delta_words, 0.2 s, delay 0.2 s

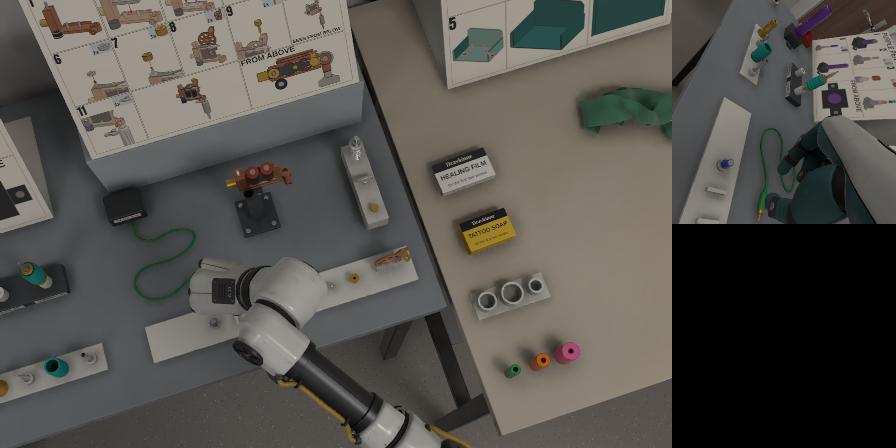R -166 1215 262, -4 96 27, -100 -3 -1, 11, tips 15 29 124, 15 66 125, 7 44 74, -10 40 66, -21 39 60. Base. Camera 1327, 0 96 29, 100 0 0

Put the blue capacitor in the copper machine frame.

R left 24 down 48 near 24 tipaway 3 ccw 12 tipright 2 open 1t500501500i500500500m500500500r500500500l500500500 B500500500
